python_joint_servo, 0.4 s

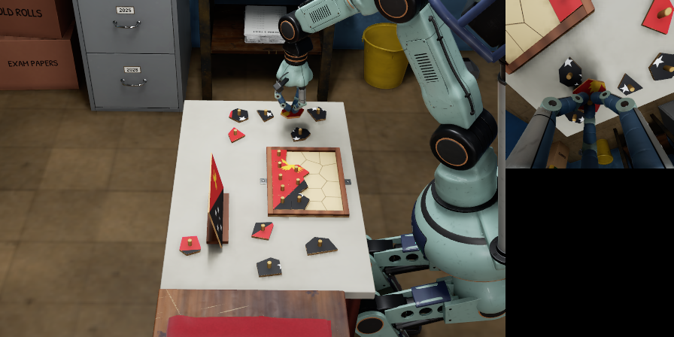R joints 40 13 107 11 50 15, 364 -280 68, 0 -1 -100, 48 -87 0, 4, tips 0 -10 146, 9 5 146, -9 5 146. Torso joints 22. Base. Camera 486 1253 1178, -1 -75 -66, -100 0 1
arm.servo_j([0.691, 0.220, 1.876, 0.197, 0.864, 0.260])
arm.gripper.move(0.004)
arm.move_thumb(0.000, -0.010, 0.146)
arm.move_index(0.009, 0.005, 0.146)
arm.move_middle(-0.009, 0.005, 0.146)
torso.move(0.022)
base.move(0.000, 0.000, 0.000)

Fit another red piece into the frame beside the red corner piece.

arm.servo_j([0.523, 0.094, 2.042, 0.167, 0.802, -0.014])
arm.gripper.move(0.000)
arm.move_thumb(0.000, 0.001, 0.140)
arm.move_index(-0.006, -0.004, 0.136)
arm.move_middle(0.007, -0.005, 0.136)
